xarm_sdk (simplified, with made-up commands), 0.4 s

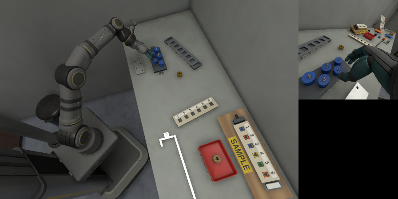R 596 21 884, 41 -16 -90, -23 -97 7, 37, tips 13 15 105, 18 64 105, 4 64 105. Base. Camera 211 -415 1536, 25 36 -90, 66 -75 -12
arm.set_servo_cartesian([596.0, 20.6, 884.3, 175.4, -25.6, -11.1])
arm.set_gripper_position(390)
arm.move_thumb(12.7, 14.7, 104.6)
arm.move_index(17.8, 64.3, 105.3)
arm.move_middle(3.6, 64.4, 105.4)
base.move(0.0, 0.0, 0.0)

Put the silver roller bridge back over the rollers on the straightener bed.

arm.set_servo_cartesian([583.1, 36.4, 883.1, 173.7, -18.8, 7.0])
arm.set_gripper_position(393)
arm.move_thumb(12.6, 15.0, 104.6)
arm.move_index(17.8, 64.6, 105.3)
arm.move_middle(3.8, 64.6, 105.4)
base.move(-0.1, 0.1, 0.0)
